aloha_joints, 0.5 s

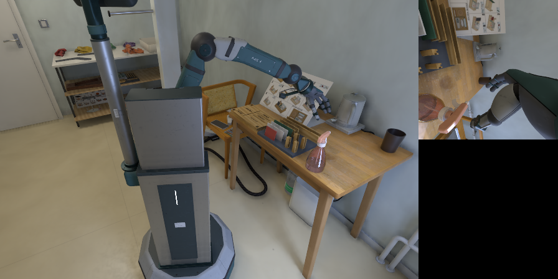R joints 89 17 97 15 -52, 55 -637 1010, -47 -40 -79, 65 -76 0, 76, tips 15 1 125, 24 92 126, 7 92 125. Torso joints 499. Base. Camera -799 -105 1475, 83 -4 -56, -6 -100 -2
[1.552, 0.303, 1.691, 0.255, -0.914, 0.80, 0.015, 0.001, 0.125, 0.024, 0.092, 0.126, 0.007, 0.092, 0.125, 0.499, 0.000, 0.000, 0.000]

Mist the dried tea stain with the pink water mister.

[1.542, 0.279, 1.855, 0.122, -0.870, 0.80, 0.015, 0.001, 0.125, 0.024, 0.093, 0.126, 0.007, 0.092, 0.125, 0.499, 0.000, 0.000, 0.000]
